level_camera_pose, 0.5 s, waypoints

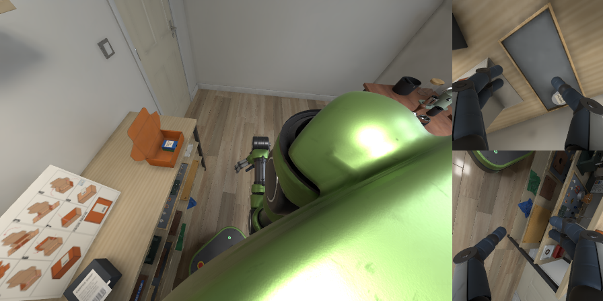R 97 799 412, -54 82 -19, -77 -57 -28, 68, tips 0 -43 146, 12 42 147, -12 41 146. L -719 680 -224, 6 100 2, -71 6 -70, 76, tips 0 47 145, 12 -46 147, -12 -46 147. Base. Camera 1603, 0 82 57, 100 0 0
R524700353446582481423443472068t500500500i500500500m500500500 L320670194506600502429506430076t500500500i500500500m500500500 B500500500

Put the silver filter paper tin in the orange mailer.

L294679191504600505434506425077m500499500
